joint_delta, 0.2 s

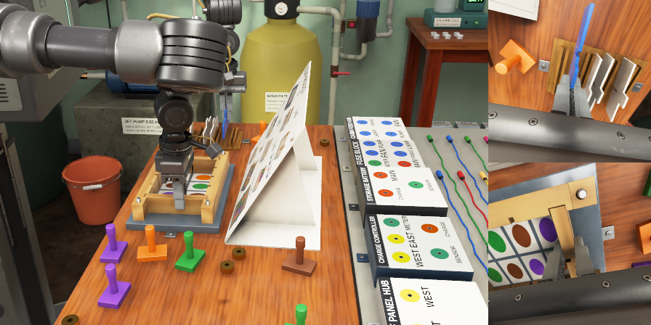R joints 90 17 -115 124 -69 -14 21, 378 -137 47, 0 0 -100, -12 -99 0, 15. L joints 102 33 -123 113 -62 -1 -109, 472 252 89, 1 0 -100, -99 10 -1, 3. Torso joints 748. Base. Camera 507 -1091 624, 1 89 -45, 100 -2 -2

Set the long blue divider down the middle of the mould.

R525503514523490523520514 L539506516518475537513497 B500500500
